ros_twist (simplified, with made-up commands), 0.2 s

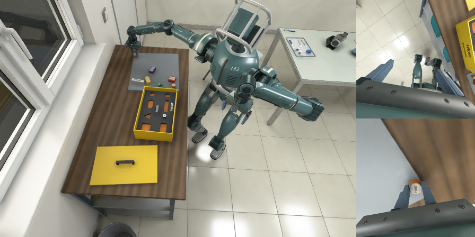R 211 -785 34, 0 0 -100, 46 -89 0, 30. L 348 231 323, 0 0 -100, 0 -100 0, 110. Base. Camera 976 427 1107, -43 -38 -82, -71 71 4

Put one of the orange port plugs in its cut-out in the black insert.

right_twist: {linear: {x: 0.000, y: 0.000, z: -0.002}, angular: {x: 0.00, y: 0.00, z: 0.00}}
right_gripper: {position: 0.025}
left_twist: {linear: {x: 0.000, y: 0.000, z: 0.000}, angular: {x: 0.00, y: 0.00, z: 0.00}}
left_gripper: {position: 0.110}
cmd_vel: {linear: {x: 0.000, y: 0.000}, angular: {z: 0.00}}
